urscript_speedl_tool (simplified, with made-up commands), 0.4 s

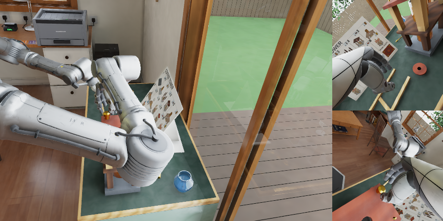R -180 549 788, -1 100 1, -67 -1 74, 36, tips 14 25 134, 26 76 135, 6 77 135, -11 44 71. L -224 713 981, 0 100 0, -98 0 22, 36, tips 14 -25 134, 26 -76 135, 7 -77 135, -11 -44 71. Base. Camera 866, 5 57 82, 100 -9 0

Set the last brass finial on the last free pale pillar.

right: speedl(in_tool([0.001, 0.001, -0.140, 0.00, 0.00, 0.00]), a=5)
right: rq_move(166)
right: set_thumb([0.000, 0.000, 0.000])
right: set_index([0.000, 0.000, 0.000])
right: set_middle([0.000, 0.000, 0.000])
right: set_ring([0.000, 0.000, 0.000])
left: speedl(in_tool([0.000, 0.000, 0.000, 0.00, 0.00, 0.00]), a=5)
left: rq_move(168)
left: set_thumb([0.000, 0.000, 0.000])
left: set_index([0.000, 0.000, 0.000])
left: set_middle([0.000, 0.000, 0.000])
left: set_ring([0.000, 0.000, 0.000])
set_base([0.000, 0.000, 0.000])
